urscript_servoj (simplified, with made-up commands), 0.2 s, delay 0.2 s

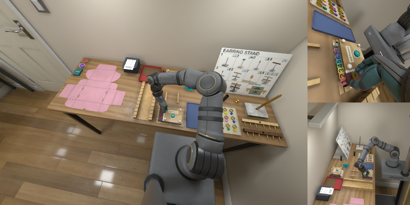R joints 6 61 53 92 -39 90 -156, 357 169 41, 0 1 -100, -80 -60 0, 27, tips 12 18 105, 17 58 106, 4 57 105. Torso joints 553. Base. Head 9 60. Camera 6 170 709, 50 8 -86, 16 -99 0
servoj([0.1036, 1.0704, 0.9314, 1.6083, -0.6881, 1.5723, -2.7210])
rq_move(170)
set_thumb([0.012, 0.018, 0.105])
set_index([0.017, 0.058, 0.106])
set_middle([0.004, 0.057, 0.105])
set_torso([0.553])
set_base([0.000, 0.000, 0.0000])
set_head([0.1647, 1.0424])

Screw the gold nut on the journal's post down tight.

servoj([0.0665, 1.0603, 0.9326, 1.6329, -0.7702, 1.6001, -2.8286])
rq_move(169)
set_thumb([0.013, 0.019, 0.105])
set_index([0.018, 0.059, 0.105])
set_middle([0.004, 0.059, 0.105])
set_base([0.000, 0.000, 0.0001])
